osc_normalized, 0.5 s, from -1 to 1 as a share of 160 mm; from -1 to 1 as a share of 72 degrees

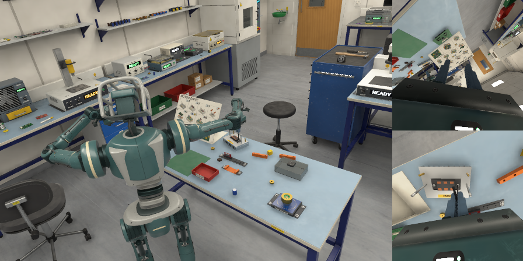R 352 -683 906, 0 0 -100, -92 -40 0, 3. L 501 54 1140, 49 -68 -55, 76 3 65, 36. Base. Camera -1157 7 1883, 84 -22 -50, -32 -94 -12

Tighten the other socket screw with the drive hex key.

[-0.002, 0.001, -0.023, 0.000, 0.000, 0.000, 0.99, 0.000, 0.000, 0.000, 0.000, 0.000, 0.000, 0.35, 0.000, 0.000, 0.000]
